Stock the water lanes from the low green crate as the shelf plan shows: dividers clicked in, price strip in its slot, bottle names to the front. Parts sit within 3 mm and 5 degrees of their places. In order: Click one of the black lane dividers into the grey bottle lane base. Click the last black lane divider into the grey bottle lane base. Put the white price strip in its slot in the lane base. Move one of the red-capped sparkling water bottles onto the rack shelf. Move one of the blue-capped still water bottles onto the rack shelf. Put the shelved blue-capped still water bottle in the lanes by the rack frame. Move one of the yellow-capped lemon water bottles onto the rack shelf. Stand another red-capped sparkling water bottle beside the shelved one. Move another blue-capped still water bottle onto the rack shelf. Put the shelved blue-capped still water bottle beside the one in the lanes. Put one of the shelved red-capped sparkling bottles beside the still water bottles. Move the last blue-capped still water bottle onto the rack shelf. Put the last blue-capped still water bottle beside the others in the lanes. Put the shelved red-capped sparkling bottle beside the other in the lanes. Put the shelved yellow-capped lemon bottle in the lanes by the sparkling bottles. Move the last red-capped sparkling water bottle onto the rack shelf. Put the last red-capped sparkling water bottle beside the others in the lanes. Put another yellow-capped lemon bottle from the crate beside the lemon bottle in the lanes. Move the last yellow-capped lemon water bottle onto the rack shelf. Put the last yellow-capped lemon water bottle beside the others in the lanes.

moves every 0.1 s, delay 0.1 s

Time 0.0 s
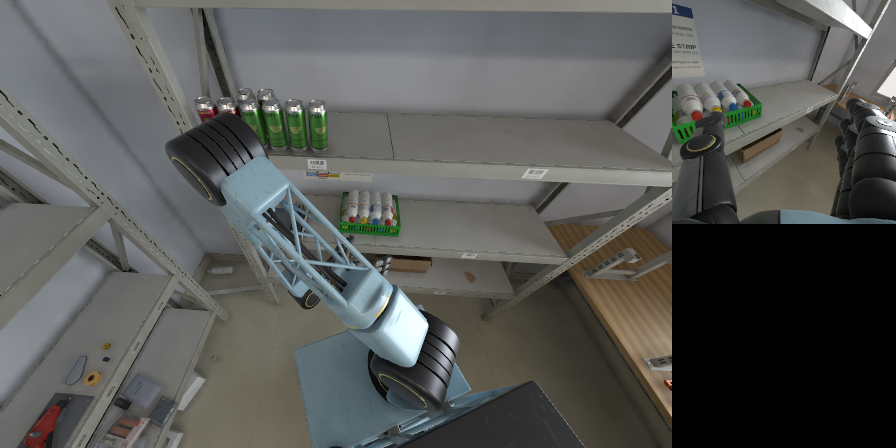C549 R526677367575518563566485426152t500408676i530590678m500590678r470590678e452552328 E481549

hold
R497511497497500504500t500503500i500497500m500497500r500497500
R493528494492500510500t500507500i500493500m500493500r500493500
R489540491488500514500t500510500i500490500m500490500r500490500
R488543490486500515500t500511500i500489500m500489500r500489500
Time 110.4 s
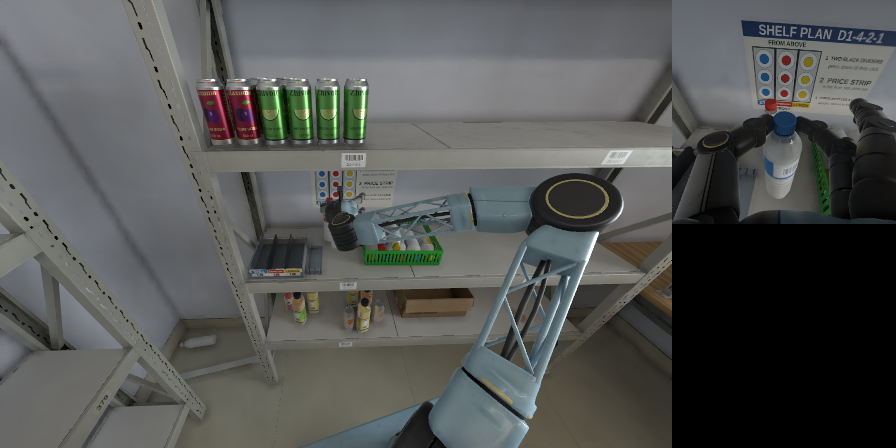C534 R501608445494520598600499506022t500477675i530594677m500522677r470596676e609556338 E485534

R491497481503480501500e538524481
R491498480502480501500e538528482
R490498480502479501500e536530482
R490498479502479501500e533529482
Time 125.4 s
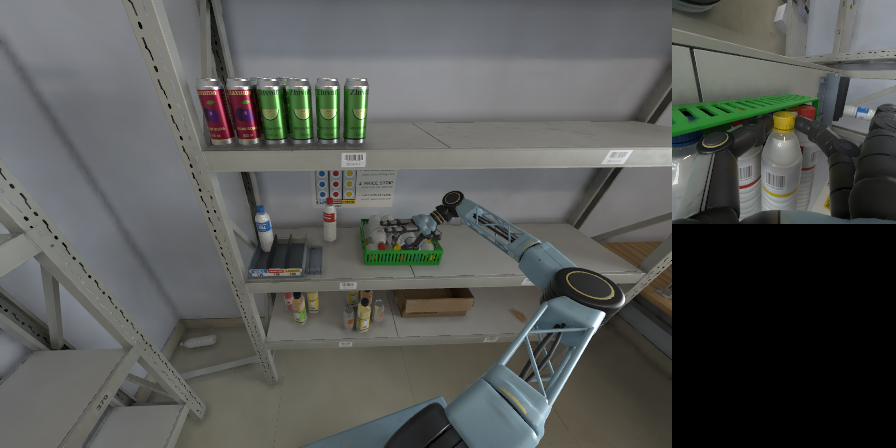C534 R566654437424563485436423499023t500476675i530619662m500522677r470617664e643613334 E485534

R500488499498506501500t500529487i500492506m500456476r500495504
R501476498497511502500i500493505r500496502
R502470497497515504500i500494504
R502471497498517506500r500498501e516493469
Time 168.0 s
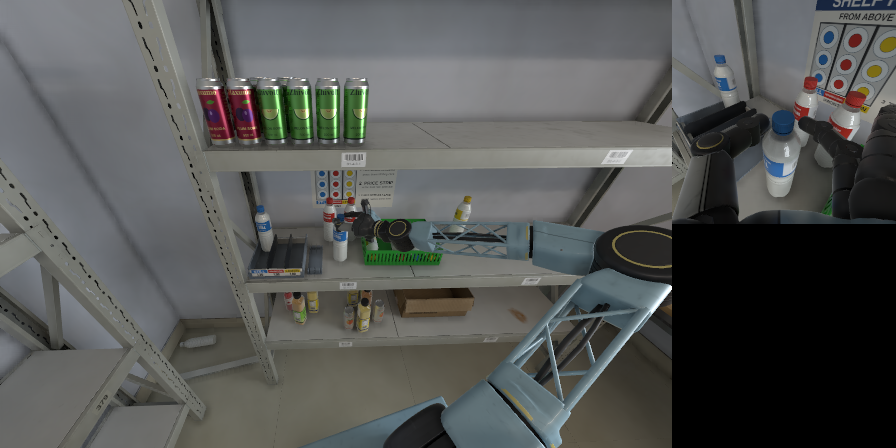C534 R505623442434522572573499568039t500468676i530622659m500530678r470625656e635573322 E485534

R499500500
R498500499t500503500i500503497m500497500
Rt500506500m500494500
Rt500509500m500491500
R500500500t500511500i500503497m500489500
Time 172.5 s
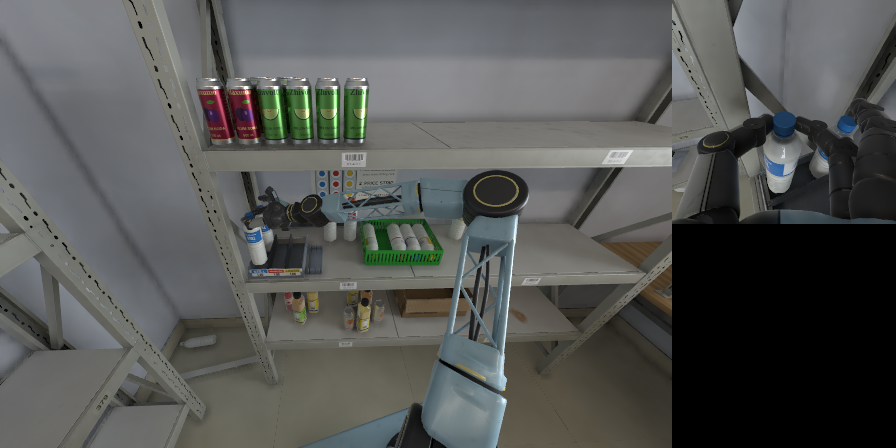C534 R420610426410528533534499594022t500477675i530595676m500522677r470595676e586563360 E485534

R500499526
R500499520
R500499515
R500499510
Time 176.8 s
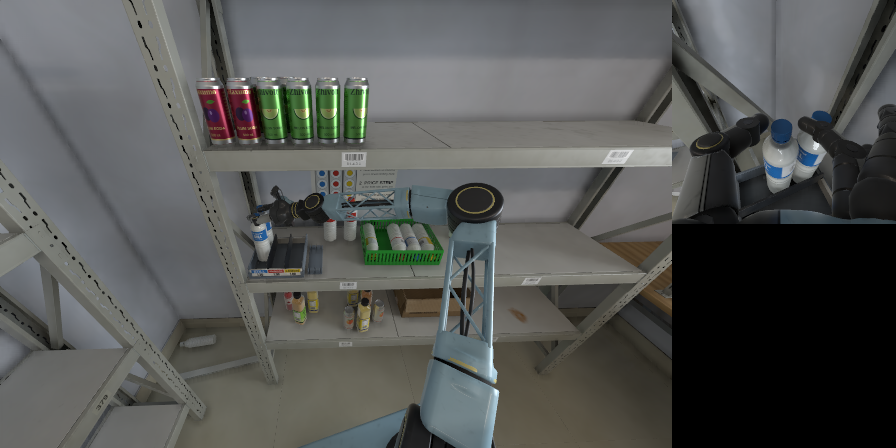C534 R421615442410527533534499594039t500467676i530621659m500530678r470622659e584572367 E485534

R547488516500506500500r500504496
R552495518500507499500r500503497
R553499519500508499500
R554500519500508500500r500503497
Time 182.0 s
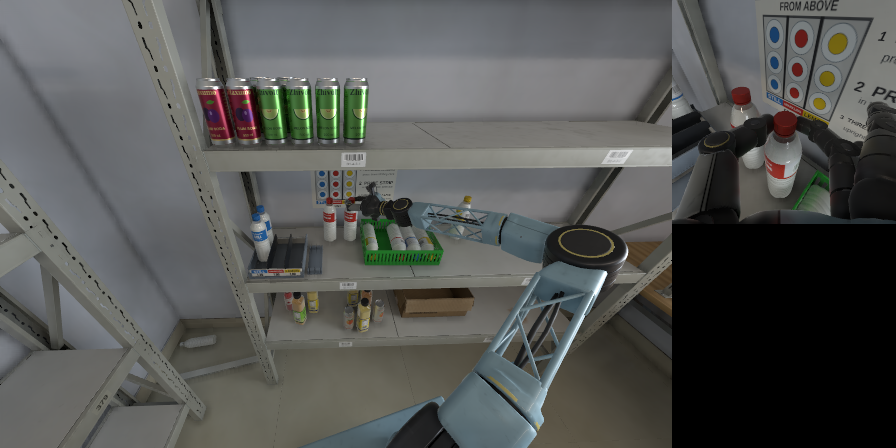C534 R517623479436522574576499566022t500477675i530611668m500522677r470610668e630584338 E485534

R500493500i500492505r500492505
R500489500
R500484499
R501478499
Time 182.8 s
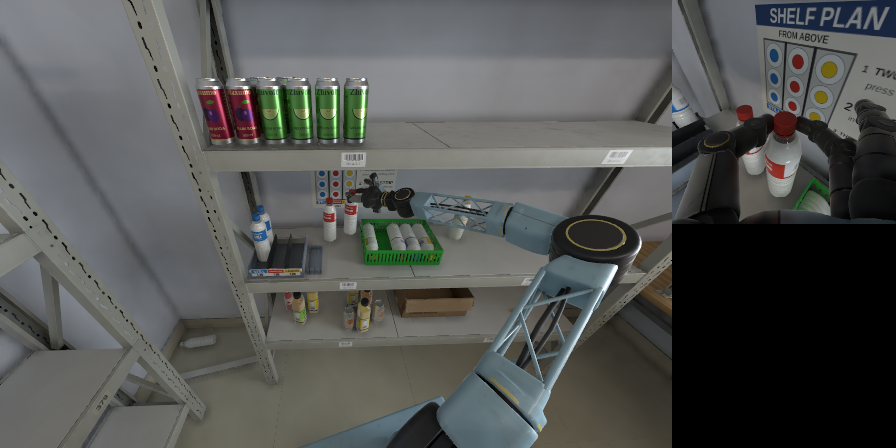C534 R517612478436523574576499566022t500477675i530600675m500522677r470600675e628576335 E485534

R493476485500498500500
R489483477501497500500
R484491470500496500500
R481497464500495500500
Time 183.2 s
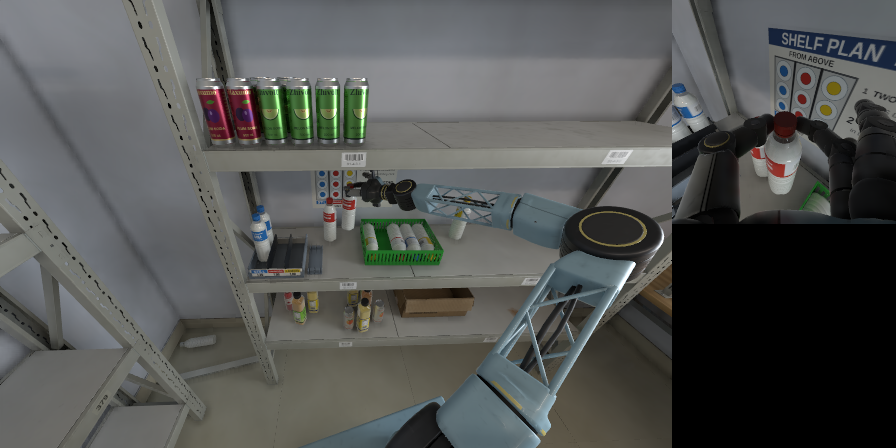C534 R513603472434523572574499568022t500478675i530600675m500522677r470600675e627569330 E485534

R478498460500494500500
R477502456500494500500
R475503453499493500500
R473503450499493499500
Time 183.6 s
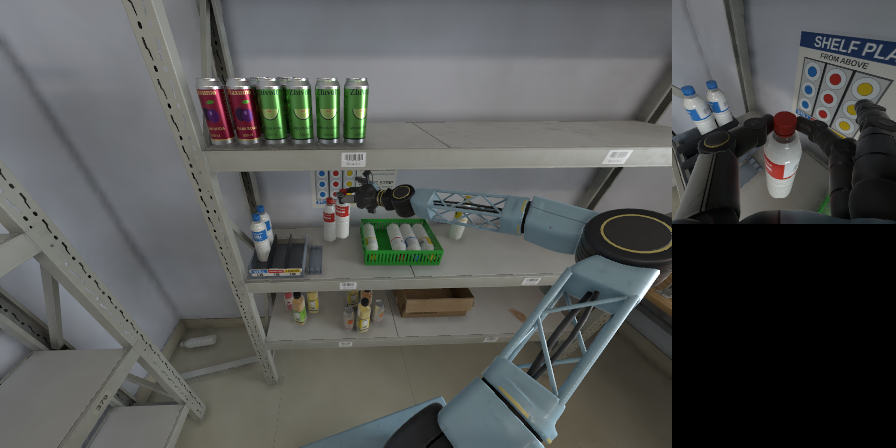C534 R506603458430523568570499572021t500478675i530600675m500522677r470600675e629567324 E485534

R473501450499493499500
R473500450500492500500
R473499450500492500500
R473499451500492500500
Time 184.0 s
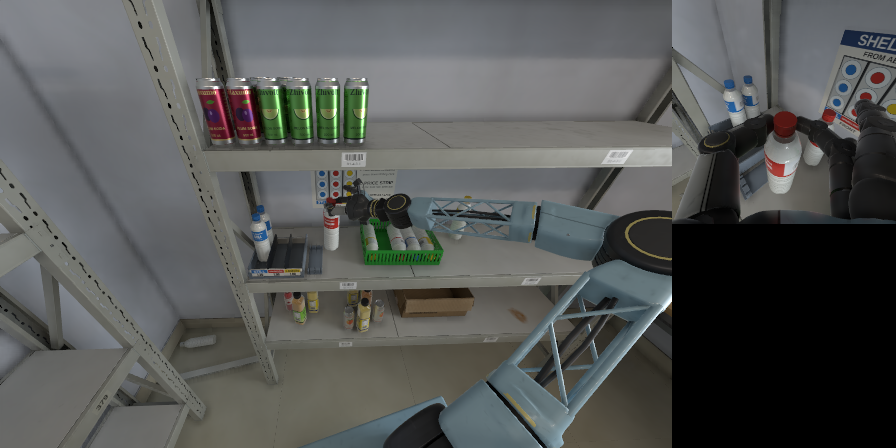C534 R494605435424524560562499579022t500478675i530600675m500522677r470600675e631564319 E485534

R470498452499493499500
R468499456499493499500
R465500460500492500500
R462501465500492500500
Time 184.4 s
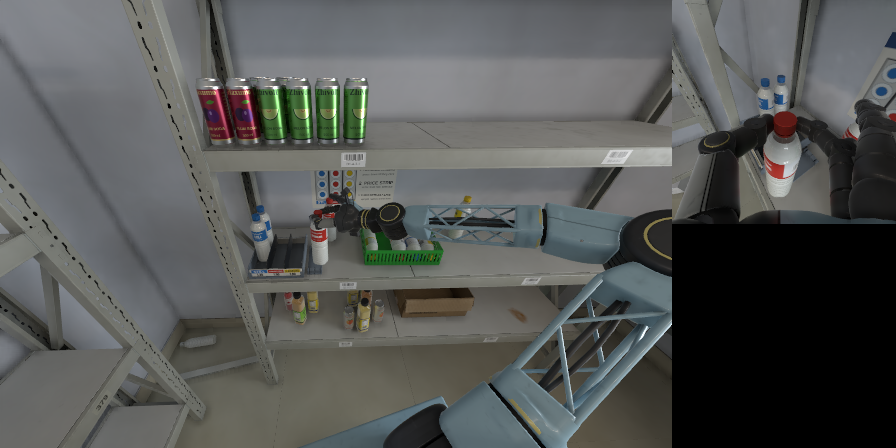C534 R483605418420526554555499583021t500478675i530600675m500522677r470600675e630561315 E485534

R460502470500492500500
R458502476500493499500e479490521
R460503482499494499500e476490523
R462503487499495499500e475492525
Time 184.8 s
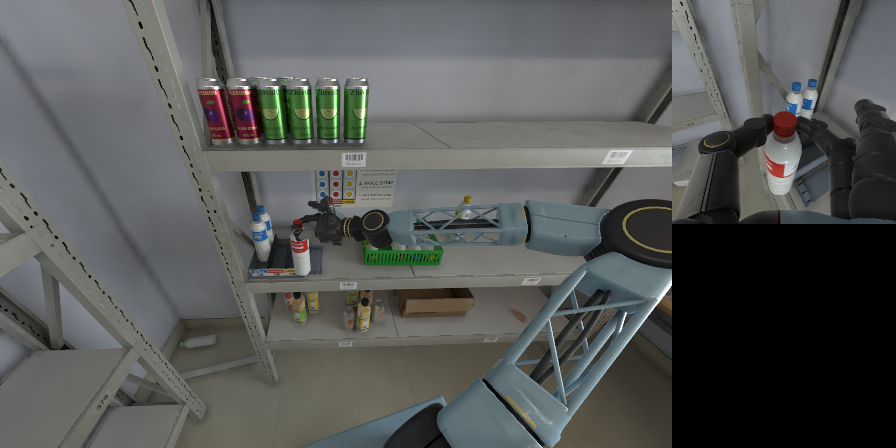C534 R465606403414526544545498589021t500478675i530600675m500522677r470600675e624559322 E485534

R464503491500495500500e477496525
R472502495500496500500e480498521
R479501497500497500500e485499515
R486500498
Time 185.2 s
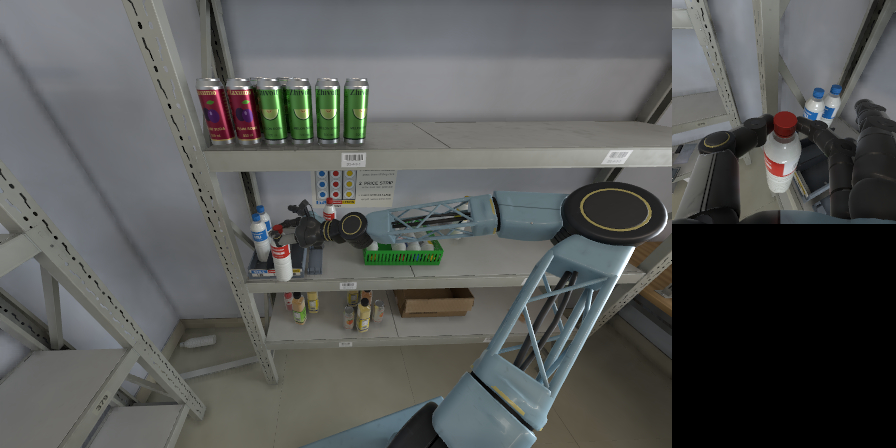C534 R450608399412527538539499592021t500478675i530600675m500522677r470600675e615556332 E485534

R490501499500499500500
R494500499
hold
hold
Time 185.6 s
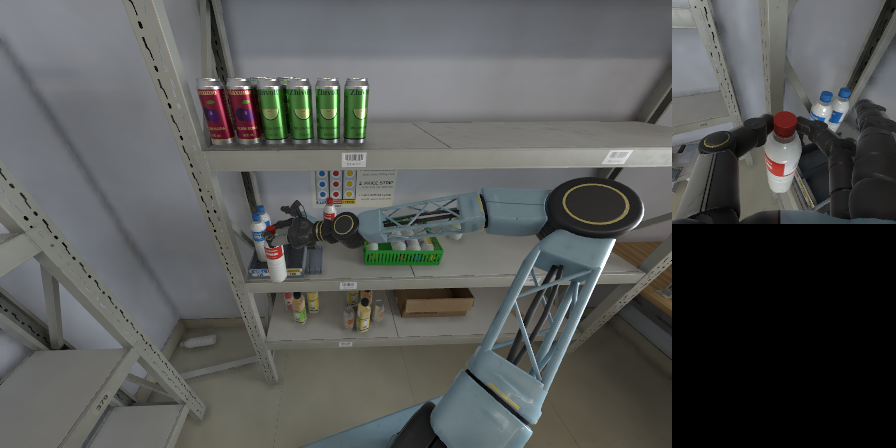C534 R445609398411527536537499593021t500478675i530600675m500522677r470600675e611556336 E485534

hold
R498499501
R496499502500499500500
R495500505
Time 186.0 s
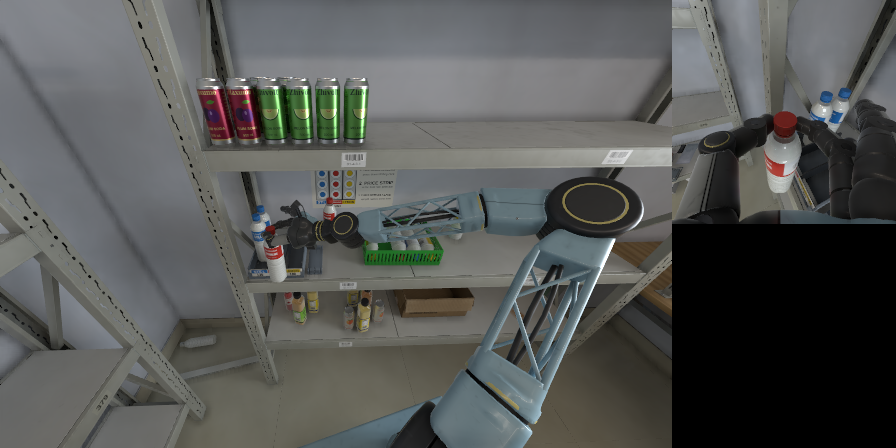C534 R445609399411527536537499593021t500478675i530600675m500522677r470600675e611556336 E485534

R495500508
R492501511500499500500
R490501514
R491501521
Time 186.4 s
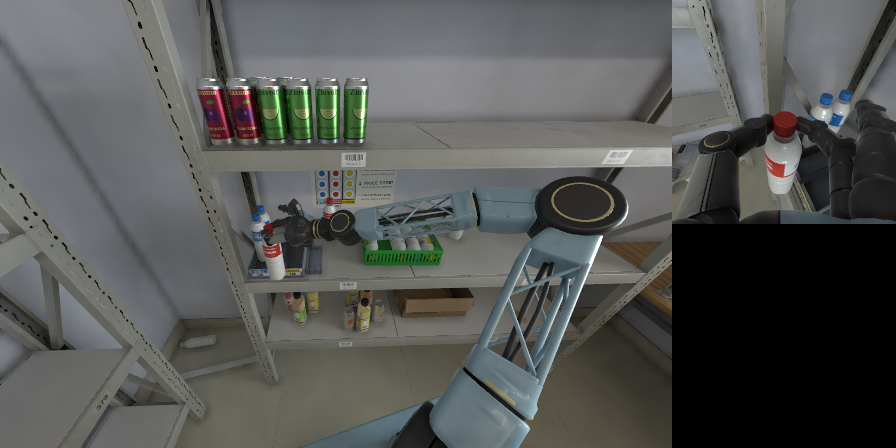C534 R442609402410527535536499593021t500478675i530600675m500522677r470600675e609558340 E485534

R494500525
R494501530500499500500
R494501533
R496501536
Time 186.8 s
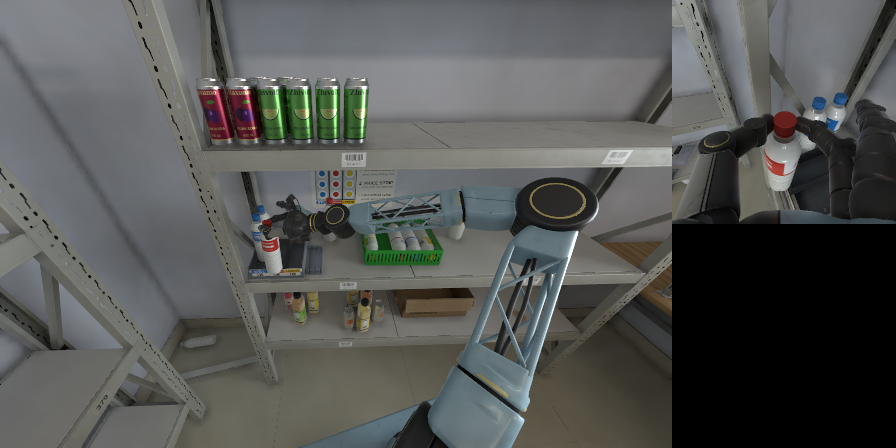C534 R439610412410527534535499594021t500478675i530600675m500522677r470600675e605561347 E485534

R498500537
R500499538
R499499539
R499499539
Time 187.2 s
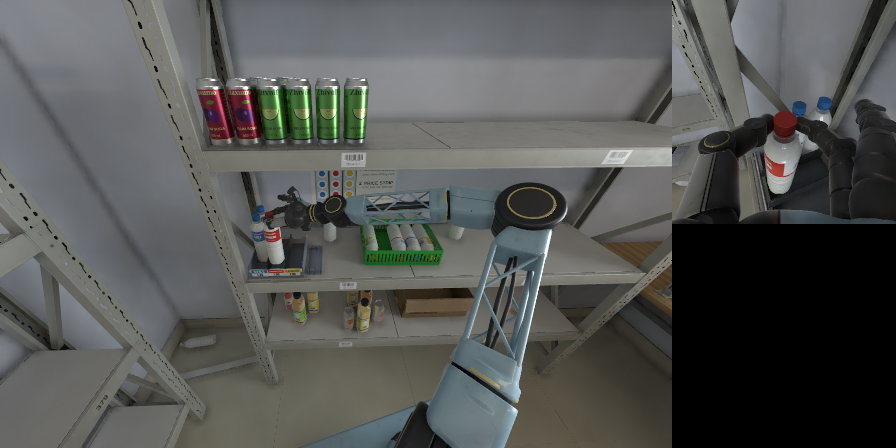C534 R438610427410527533534499594021t500478675i530600675m500522677r470600675e602567354 E485534

R499500539
R499499536
R499499533
R499499530
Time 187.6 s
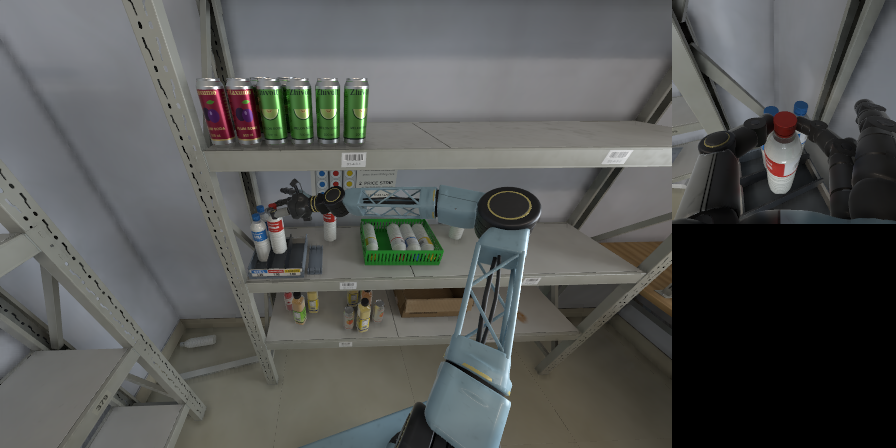C534 R437610441410527533534499594021t500478675i530600675m500522677r470600675e597573361 E485534

R500499527
R500499521
R500498514
R500498510
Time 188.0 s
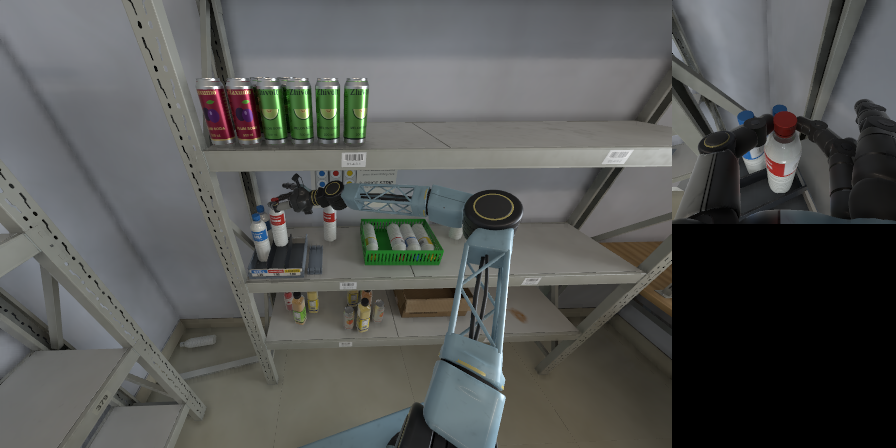C534 R437610454410527533534499594021t500478675i530600675m500522677r470600675e593577365 E485534

R500499507
R500499504
hold
hold
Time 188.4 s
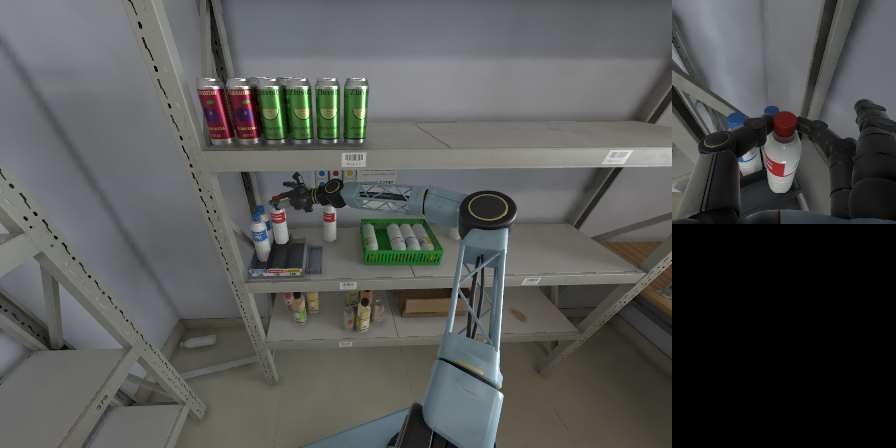C534 R437610458410527534535499594021t500478675i530600675m500522677r470600675e592578367 E485534

hold
R501499500500500499500
hold
R500502499
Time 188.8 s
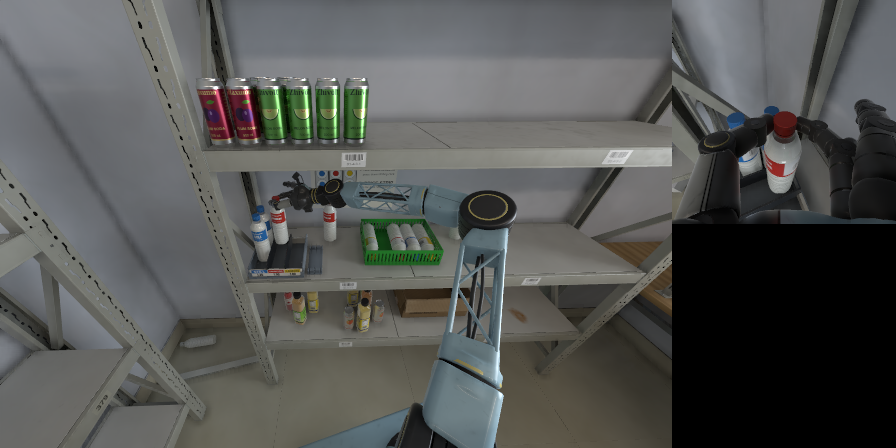C534 R437610458410527534535499594021t500478675i530600675m500522677r470600675e592578366 E485534

R500509500500499500500
R501515500
R501517501
R501515500
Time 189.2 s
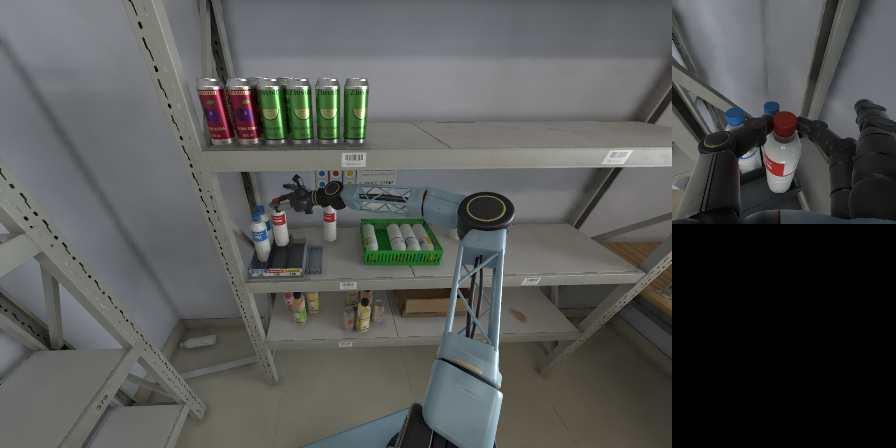C534 R437614458410528533534499594021t500478675i530600675m500522677r470600675e592580368 E485534

R501514500500499500500
R501512500
R501509500500499500500
R500506499
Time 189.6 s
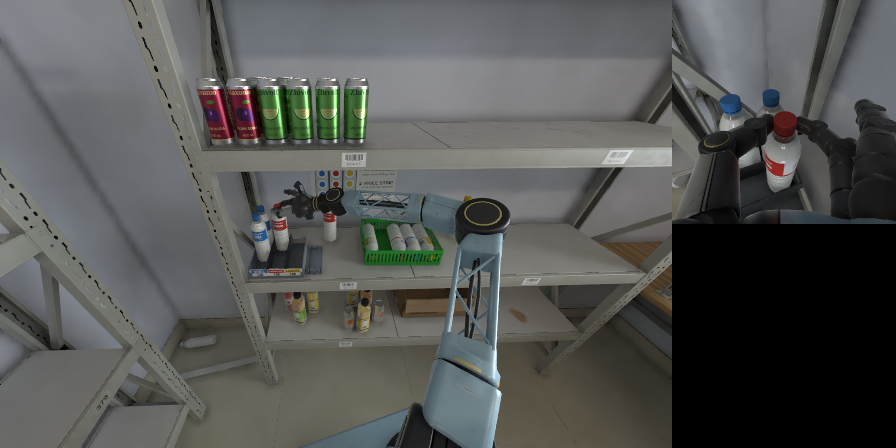C534 R437620458409528532533499594021t500478675i530600675m500522677r470600675e593585369 E485534

hold
hold
R500501501
R499502502500500500500t500522491m500465484
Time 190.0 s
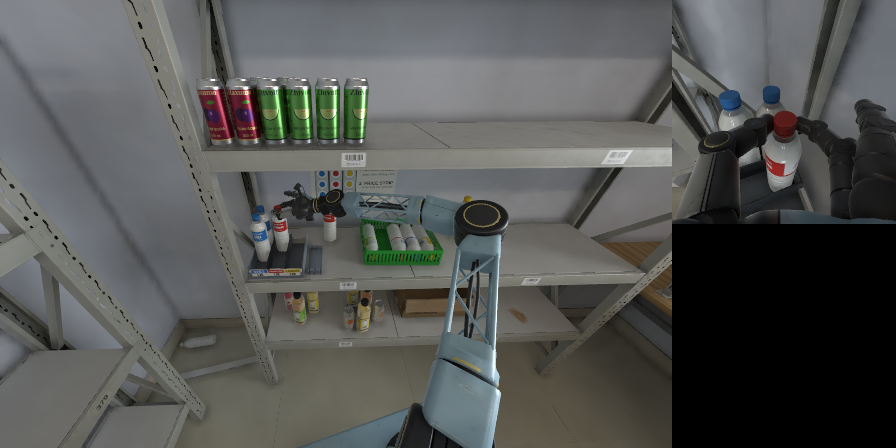C534 R437622458409528532533499595022t500478675i530600675m500522677r470600675e593587370 E485534

Rt500508498m500487496
Rt500499500m500500501
Rm500501500
hold
Rt500500499m500500499
Rt500498499m500502499
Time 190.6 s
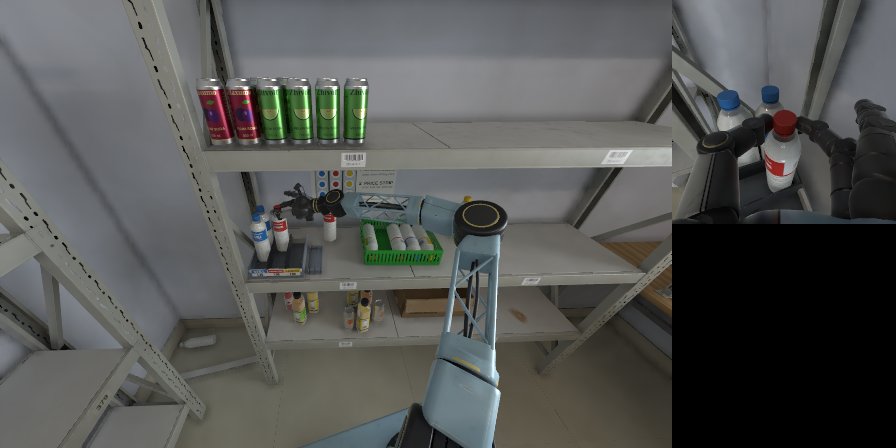C534 R437622459409527532533499595026t500475675i530600675m500525678r470600675e593587371 E485534

Rt500494500i500508495m500505500r500508495
Rt500493500i500514491m500506500r500514491
Rt500493501i500515490m500503501r500519487
R501496500t500497501i500515489r500515489
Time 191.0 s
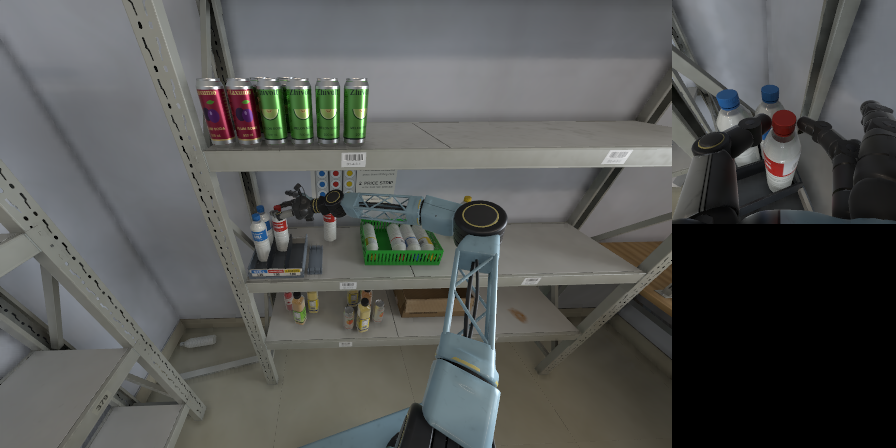C534 R437622459409528532533499595036t500470675i530609669m500529678r470609669e593587371 E485534

R504481499i500512490r500512491
R510464498t500501500i500510492r500508493
R522460495501501501500r500505496
R534468494501502503500
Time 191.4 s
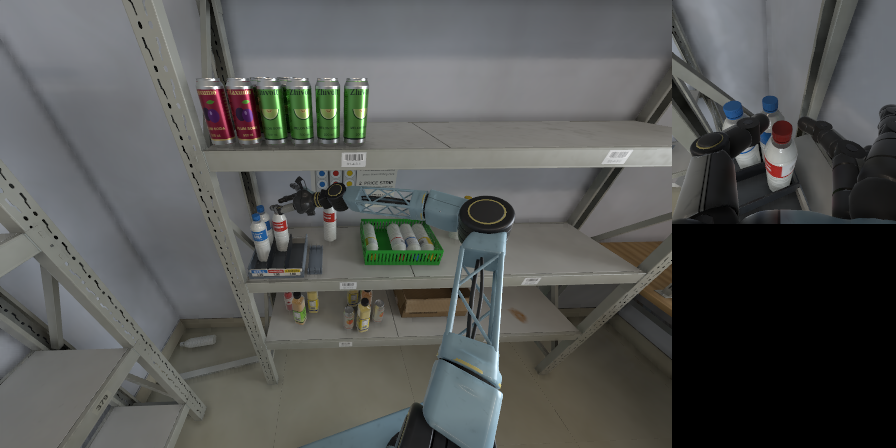C534 R440613458409527532533499594038t500468676i530623658m500529678r470623658e594582368 E485534

R547481494501503504500
R554487493502503505500
R556490492502503505500
R555492492502503505500
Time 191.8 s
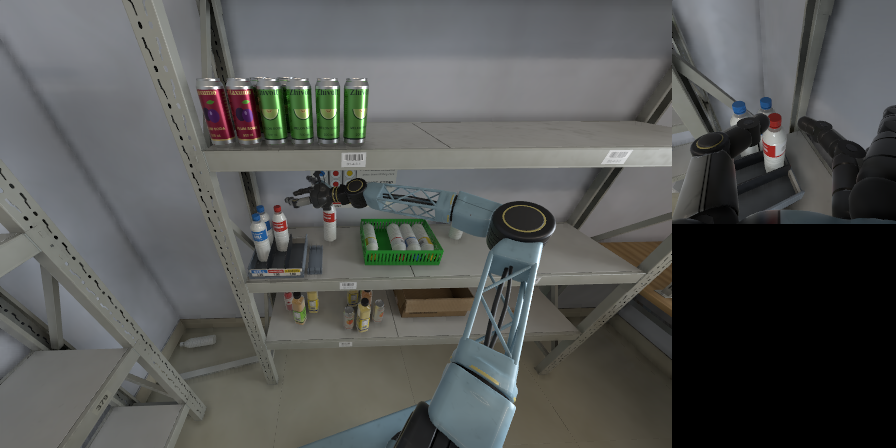C534 R456606456410523536537498593038t500468676i530625657m500529678r470625657e608581358 E485534

R556493493502502504500e544524472
R557496493503500502500e542528473
R557501494505495499500e536528476
R553507494506491496500e529527480
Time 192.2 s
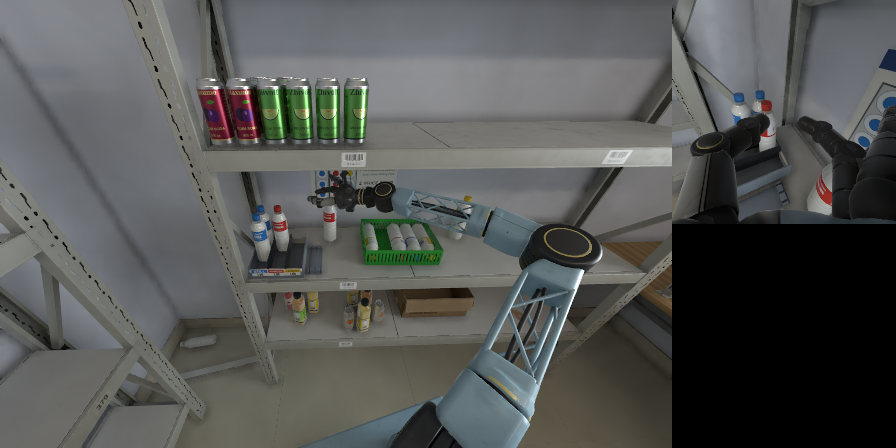C534 R482603452410517540540496592038t500468676i530625657m500529678r470625657e626589346 E485534

R546512496507488493500e519524488
R540515497508486490500e511520495
R534515497509484489500e504516502
R533515497508484489500e501511504
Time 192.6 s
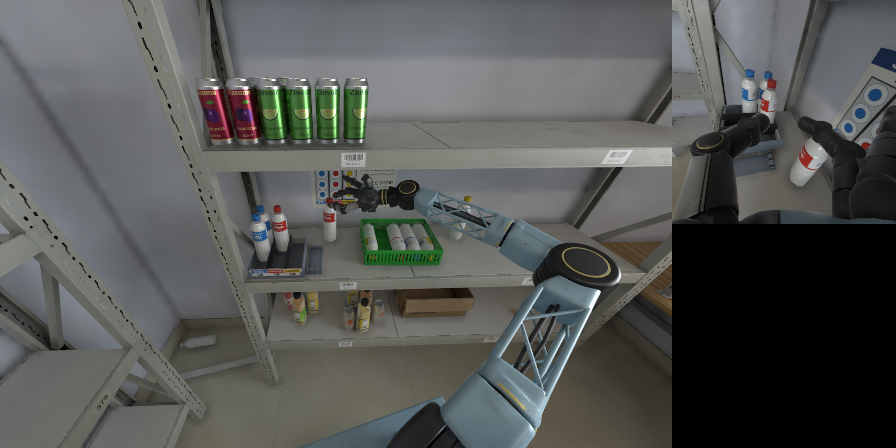C534 R500607450407524527523482596037t500468676i530625657m500529678r470625657e635598340 E485534

R532514498508484489500
R531514498508485489500
R530514498508485489500
R529514498508485488500
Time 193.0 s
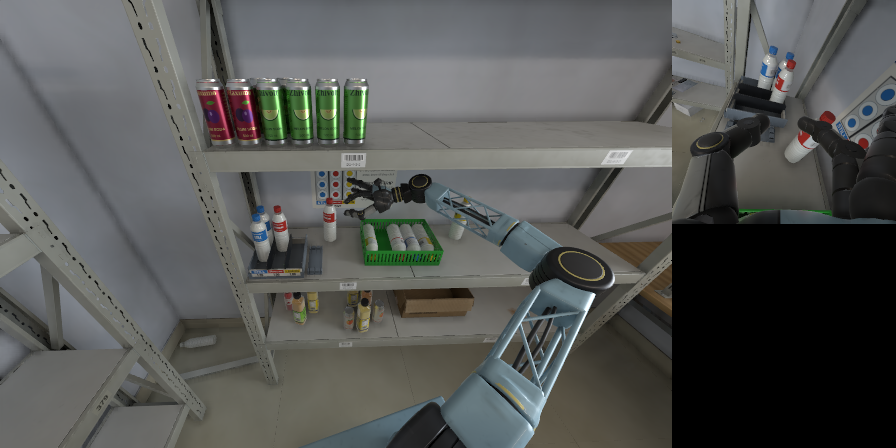C534 R512613448407534513502470596037t500468676i530625657m500529678r470625657e635602341 E485534

R528513498508484488500
R527513498508484488500
R528513498509484489500
R528512497509485489500e491497510
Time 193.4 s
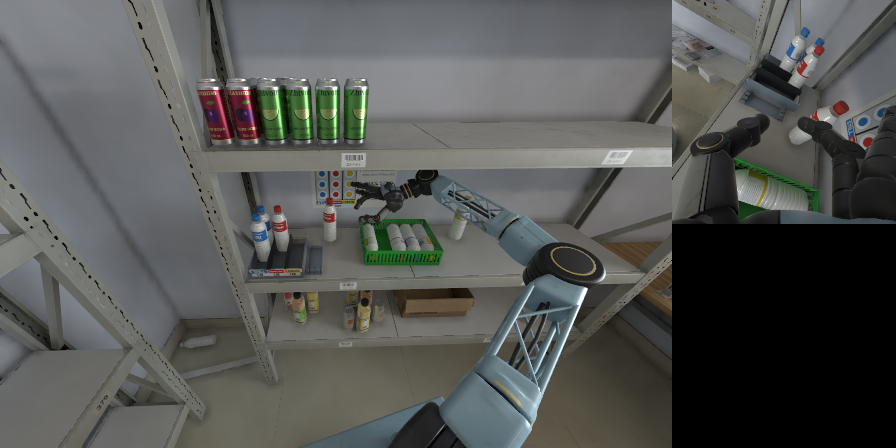C534 R526619447413549497474460588037t500468676i530625657m500529678r470625657e633601344 E485534

R527512497508485488500e490495509
R526512497508485488500
R526512498508485488500
R526512497508485488500
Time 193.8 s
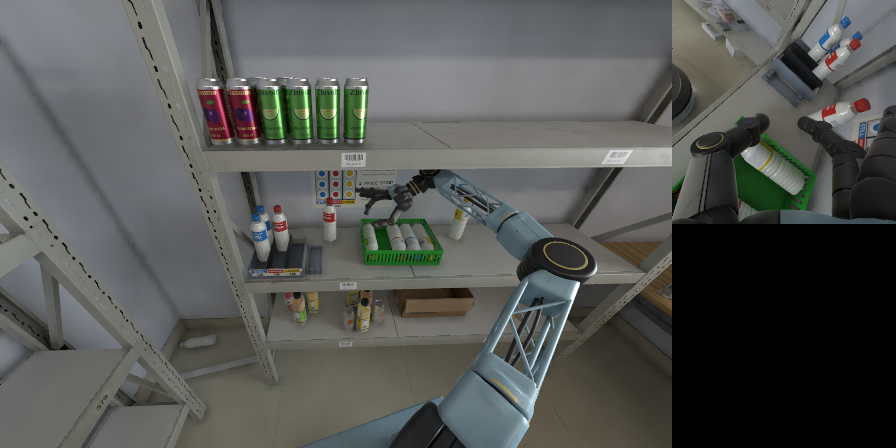C534 R538624445423562487451455575037t500468676i530625657m500529678r470625657e630599346 E485534

R526512497509485488500
R527512497509484488500
R528512497508484488500e493494504
R527512497508485488500
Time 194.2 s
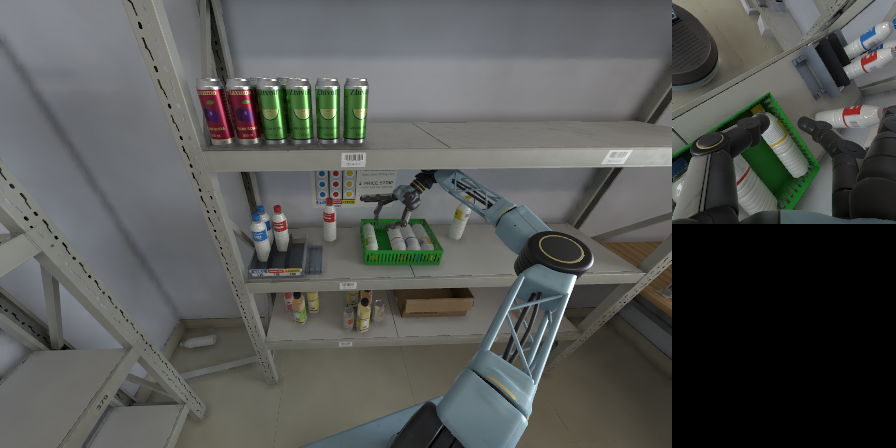C534 R549629444437575481430456557037t500468676i530625657m500529678r470625657e627596348 E485534

R527513497508485488500
R528512496509485488500
R528513496509485488500
R530514495509485488500e504494493
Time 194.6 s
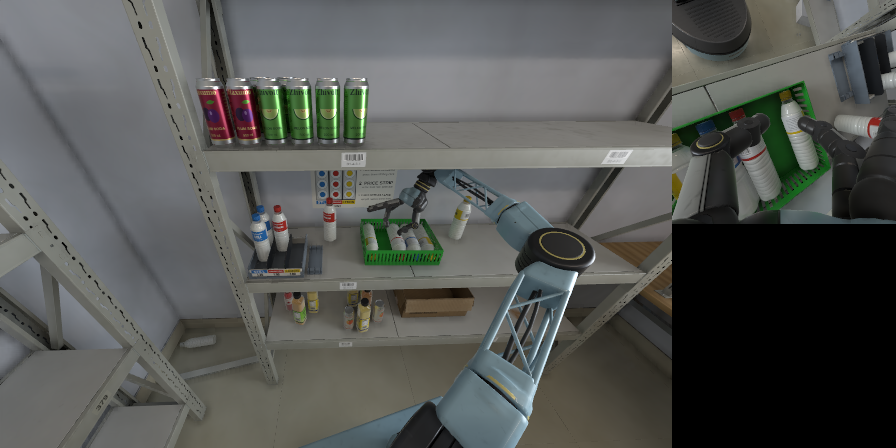C534 R561634442454586480414463535037t500468676i530625657m500529678r470625657e626593348 E485534

R531514495508485489500e505496493
R531514495508486489500e507495490
R532514495508486489500e508494487
R533515494509486489500e510494485
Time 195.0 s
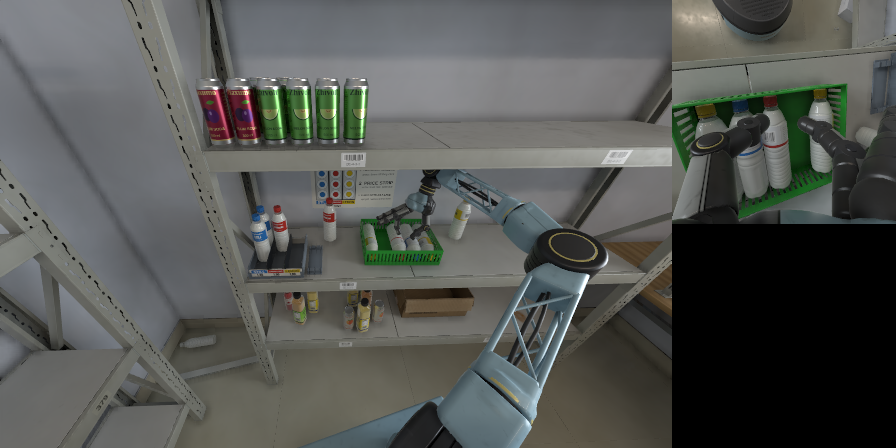C534 R574640440472594483404474513037t500468676i530625657m500529678r470625657e629591344 E485534

R535516495509485489500e512495482
R533515495508486489500e512496482
R521509496505491493500
hold
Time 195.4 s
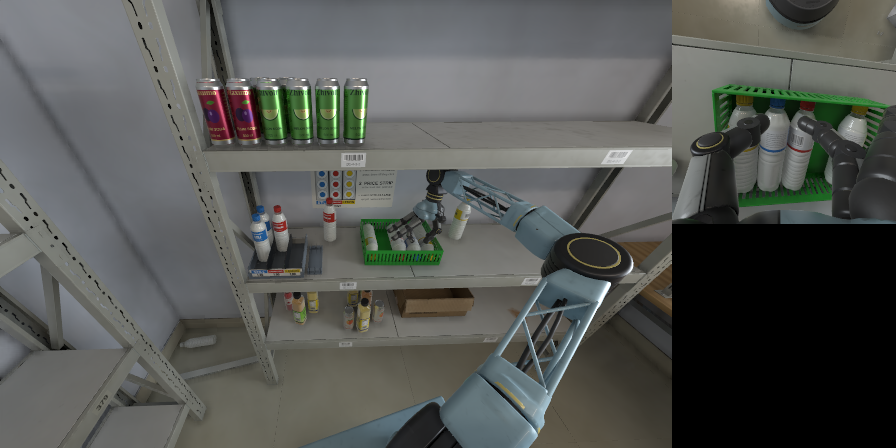C534 R589647439489599490401488491037t500468676i530625657m500529678r470625657e633589337 E485534

R501500500501500499500
hold
R500499500
hold
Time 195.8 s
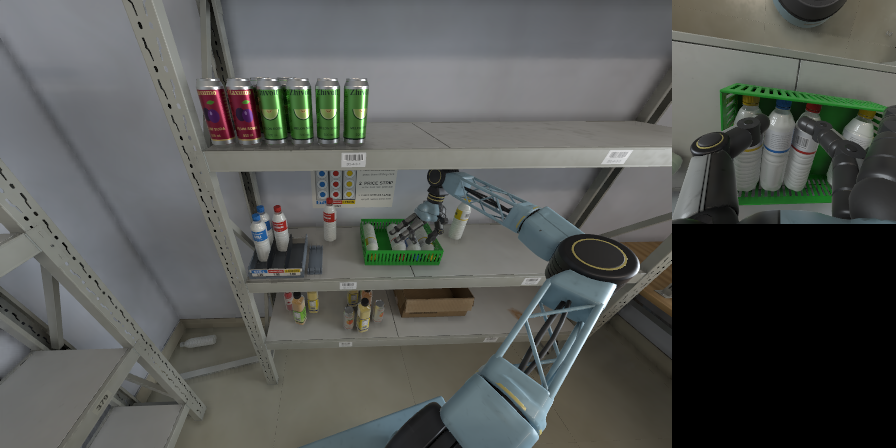C534 R590647438490599491401489490037t500468676i530625657m500529678r470625657e634589336 E485534

hold
hold
R499500500
hold
hold
